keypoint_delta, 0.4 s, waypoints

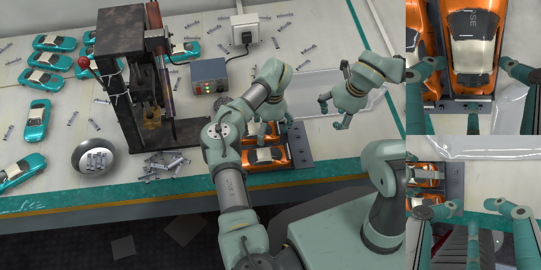R 253 1048 853, -22 95 23, 87 29 -39, 38, tips 0 -27 147, 24 13 147, -23 13 147. L 72 1159 900, -9 100 0, -56 -5 83, 86, tips 0 51 147, 44 -26 147, -44 -26 146. Base. Camera 1192, -9 79 61, 99 11 0

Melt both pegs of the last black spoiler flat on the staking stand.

R500500500496499502504501498t500499500i500500500m500500500 L500501500515500477484498524t500476495i471518492m528517493 B500500500
